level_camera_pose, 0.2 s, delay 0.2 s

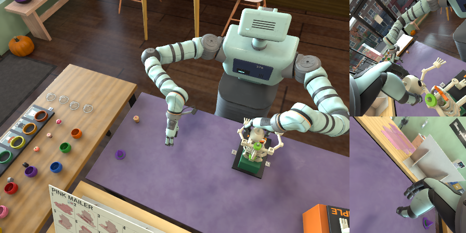R -70 945 524, 0 100 0, -40 0 -92, 31, tips 13 17 105, 18 61 105, 4 61 105. L 256 808 464, -1 100 1, 92 1 -40, 45, tips 14 -7 105, 18 -65 105, 4 -65 105. Base. Camera 1098, -6 82 56, 100 7 0
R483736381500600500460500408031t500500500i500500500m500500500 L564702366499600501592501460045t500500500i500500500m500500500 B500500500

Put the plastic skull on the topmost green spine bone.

R482737381500600500460501408031m500500499 L564702366499600500592501460030t500492500i500504499m500505499 B500536500
